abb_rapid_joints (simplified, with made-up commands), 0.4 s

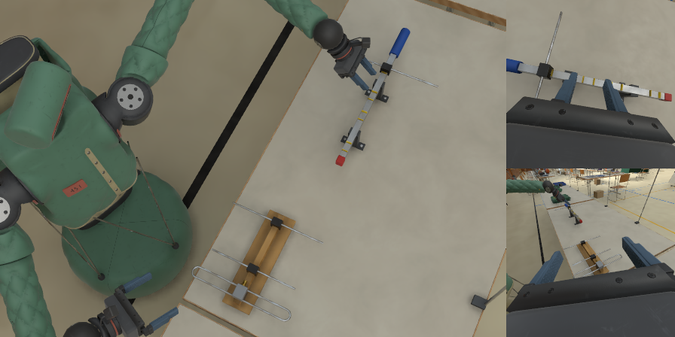R joints 52 25 -15 124 -85 80 -18, 628 -55 356, 10 96 -28, 98 -5 17, 110. L joints 65 120 -68 115 -96 46 25, 492 840 167, 63 24 -74, 35 -94 0, 49. Torso joints 443. Camera 1120 -38 1872, -35 22 -91, 67 74 -8
T_ROB_R: MoveAbsJ [52.3,24.7,-14.6,123.7,-84.6,79.8,-17.5], v10, fine, tool0;
T_ROB_R: g_MoveTo 110.0;
T_ROB_L: MoveAbsJ [65.5,119.6,-67.9,115.3,-96.3,45.7,25.5], v10, fine, tool0;
T_ROB_L: g_MoveTo 48.5;
Set_torso [443.4];

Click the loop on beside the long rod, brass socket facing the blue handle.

T_ROB_L: MoveAbsJ [64.3,117.1,-64.3,125.2,-106.0,50.6,41.2], v300, fine, tool0;
T_ROB_L: g_MoveTo 57.5;
